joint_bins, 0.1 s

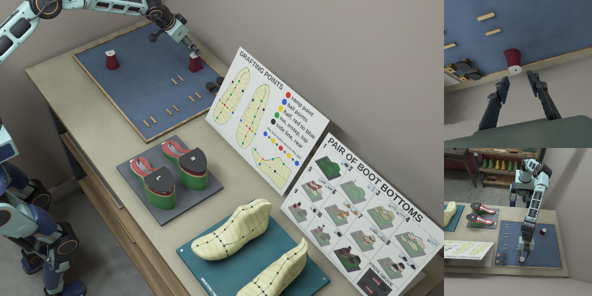R joints -13 63 -32 57 44 37 -23, 834 -10 113, 53 0 -85, 1 100 0, 48. Torso joints 412. Base. Camera 8 -1260 1323, 39 50 -77, 79 -61 1

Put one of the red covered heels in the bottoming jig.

128 128 129 131 129 123 126 89 128 128 128 128
